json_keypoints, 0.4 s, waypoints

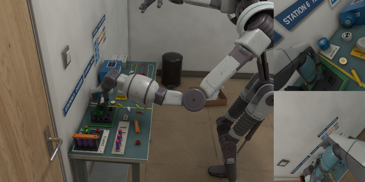R 603 25 1373, 46 73 -51, 70 -65 -30, 119, tips 21 -14 152, 30 130 154, 6 130 155. L 879 229 836, 0 2 -100, -90 44 1, 2, tips 24 -42 133, 27 -75 134, 9 -54 87. Base. Camera 503 1615 1807, 10 -85 -52, -99 -11 -1
{"right": {"points": [548.0, -61.9, 1434.4, 554.5, 70.6, 1393.8, 651.2, -20.0, 1351.8], "thumb": [21.3, -13.6, 151.9], "index": [29.9, 129.6, 153.6], "middle": [5.7, 130.2, 154.5]}, "left": {"points": [879.2, 226.2, 956.3, 869.3, 233.5, 836.4, 889.2, 223.9, 836.3], "thumb": [24.2, -42.0, 132.8], "index": [27.0, -74.6, 134.4], "middle": [8.8, -54.3, 86.6]}, "base": [0.0, 0.0, 0.000]}

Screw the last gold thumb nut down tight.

{"right": {"points": [548.9, -62.0, 1434.9, 555.3, 70.4, 1394.0, 651.9, -20.3, 1351.9]}, "left": {"points": [880.6, 226.4, 955.3, 876.6, 236.0, 835.3, 885.9, 218.3, 835.2], "thumb": [24.7, -47.4, 130.7], "index": [27.3, -70.0, 132.9], "middle": [8.8, -55.3, 82.0]}, "base": [0.0, 0.2, 0.000]}
